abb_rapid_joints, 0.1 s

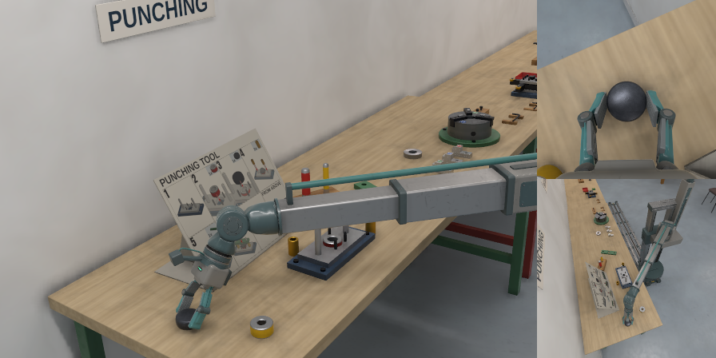R joints 46 89 220 244 15 -59 152, 805 -713 880, 51 -21 -84, -38 -93 0, 56. Torso joints 603. Base. Camera 1608 158 1686, -73 -57 -39, -60 80 -6
MoveAbsJ [46.1,88.6,220.1,243.7,15.0,-58.7,151.8], vmax, fine, tool0;
g_MoveTo 56.0;
Set_torso [603.2];
Set_base [0.0,0.0,0.0];

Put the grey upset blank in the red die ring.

MoveAbsJ [46.6,89.7,212.9,236.4,15.1,-59.8,151.6], vmax, fine, tool0;
g_MoveTo 46.2;
